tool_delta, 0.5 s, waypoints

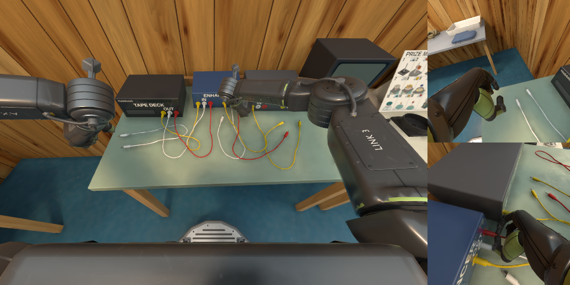R 115 487 554, -21 84 50, 97 26 -2, 0, tips 19 37 107, 22 54 110, 6 45 62, -10 43 56, -22 42 51. L -338 348 288, -7 92 39, 98 0 19, 7, tips 17 -31 106, 18 -63 108, 6 -44 74, -10 -40 66, -22 -39 60. Base. Head 0 54. Camera 1327, 0 81 59, 100 0 0

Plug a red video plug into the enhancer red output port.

R496495483500500499508t498494500i496510498m500499508r500498508l501498507 L500500500500500500501t500499500i500500499m500500499r500500500l500500500 B500500500 E499500
